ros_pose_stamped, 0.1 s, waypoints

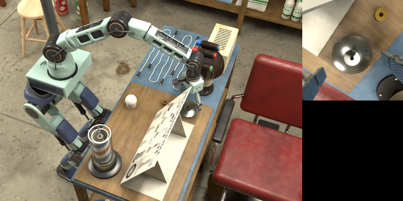R 669 91 74, 1 1 -100, -78 63 0, 121. Base. Camera 900 -1014 1446, -23 59 -77, 93 38 1
pose: {position: {x: 0.6691, y: 0.0908, z: 0.0742}, orientation: {x: -0.430, y: 0.903, z: 0.002, w: 0.005}}
gripper: {position: 0.1213}
base: {forward: 0.0000, left: 0.0000, turn_left: 0.000}

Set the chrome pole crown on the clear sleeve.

pose: {position: {x: 0.6691, y: 0.0909, z: 0.0607}, orientation: {x: -0.430, y: 0.903, z: 0.000, w: 0.005}}
base: {forward: -0.0001, left: 0.0001, turn_left: 0.000}
